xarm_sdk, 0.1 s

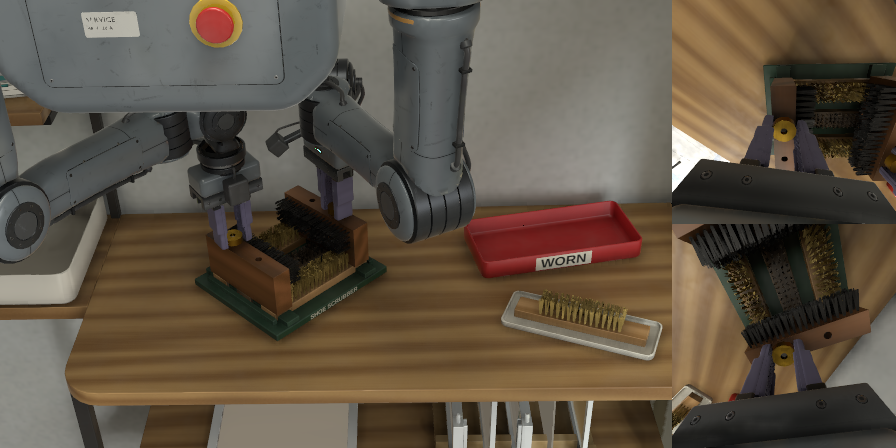R 387 -105 115, 0 0 -100, 80 61 0, 27. L 309 45 116, 0 0 -100, 58 -81 0, 29. Base. Camera -925 -237 985, 82 8 -57, 7 -100 -5
right.set_servo_cartesian([386.9, -105.0, 115.2, 180.0, 0.0, 127.2])
right.set_gripper_position(243)
left.set_servo_cartesian([309.0, 45.3, 115.6, 179.8, 0.1, 35.7])
left.set_gripper_position(260)
base.move(0.0, 0.0, 0.0)

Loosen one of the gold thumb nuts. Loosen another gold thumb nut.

right.set_servo_cartesian([387.8, -105.4, 115.3, 180.0, 0.0, 153.8])
right.set_gripper_position(0)
left.set_servo_cartesian([309.1, 45.4, 115.4, 180.3, 0.3, 61.7])
left.set_gripper_position(0)
